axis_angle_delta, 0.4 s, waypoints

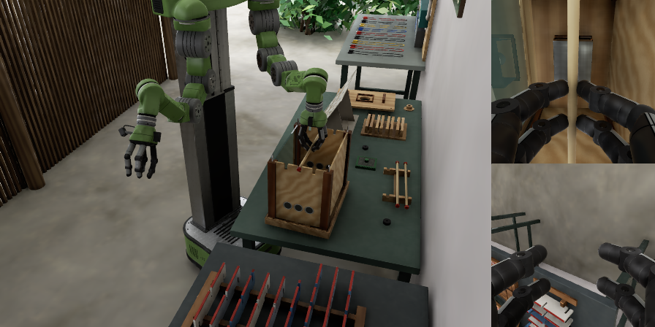R 330 -666 353, 27 -51 -82, -39 72 -57, 46, tips 18 -31 147, 18 31 147, -18 31 147, -18 -31 147. L 563 -78 280, 0 1 -100, 94 34 0, 5, tips 18 10 147, 18 -11 147, -18 -11 147, -18 10 146. Base. Camera 1368 -1220 1085, -60 59 -54, 72 70 -4

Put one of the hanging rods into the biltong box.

right position: 0.0 0.0 0.0; rotation: -0.82 0.57 -0.05 0.1; gripper: 4.6; thumb: 0.0 0.0 0.0; index: 0.0 0.0 0.0; middle: 0.0 0.0 0.0; ring: 0.0 0.0 0.0
left position: 0.0 0.0 -1.2; rotation: -0.12 -0.99 0.05 0.1; gripper: 0.0; thumb: 0.0 -0.5 -0.2; index: 0.0 0.6 -0.2; middle: 0.0 0.6 -0.2; ring: 0.0 -0.5 -0.2
base: 0.0 0.0 0.0
